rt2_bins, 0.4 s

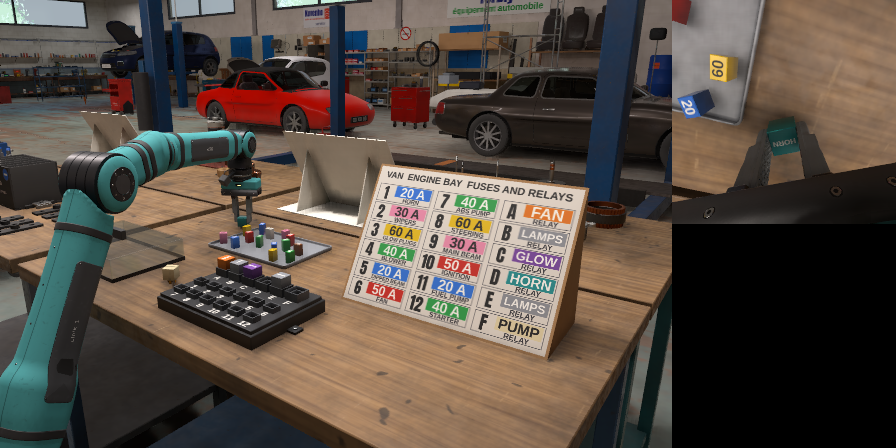R 854 294 35, 0 0 -100, -52 86 0, 28. Base. Camera -164 -961 483, 72 63 -28, 65 -76 -1

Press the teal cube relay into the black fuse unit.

0 128 128 139 128 128 128 255 128 128 128
